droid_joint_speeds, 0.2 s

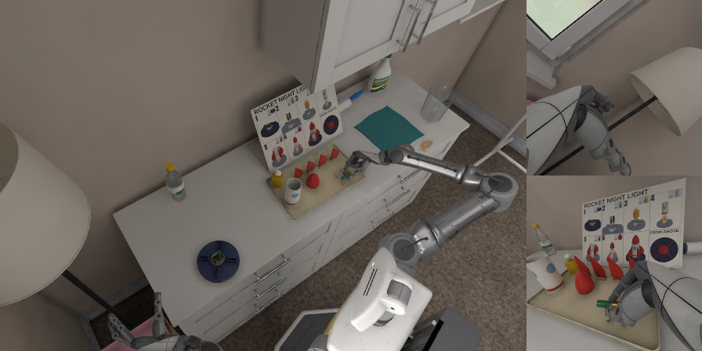R joints 101 134 -117 125 132 -29 10, 412 -508 61, 16 67 -73, 97 -24 0, 1, tips 16 38 134, 18 61 135, 7 49 68, -11 46 60. L joints 13 125 -33 143 -15 -65 -136, 545 404 320, 94 -35 5, -34 -94 -3, 104, tips 9 10 133, 25 -112 135, 7 -113 135, -11 -113 131. Torso joints 558. Base. Camera 139 393 1333, 35 -43 -83, -76 -65 2

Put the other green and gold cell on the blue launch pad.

[-0.07, -0.27, 0.60, 0.17, -0.33, -0.46, 0.09, 1.00, 0.000, 0.000, 0.000, 0.000, 0.000, 0.000, 0.000, 0.000, 0.000, 0.000, 0.000, 0.000, 0.00, 0.00, 0.01, 0.00, 0.00, 0.00, -0.01, 0.00, 0.000, 0.000, 0.000, 0.000, 0.000, 0.000, 0.000, 0.000, 0.000, 0.000, 0.000, 0.000, 0.000, 0.000, 0.000, 0.00]
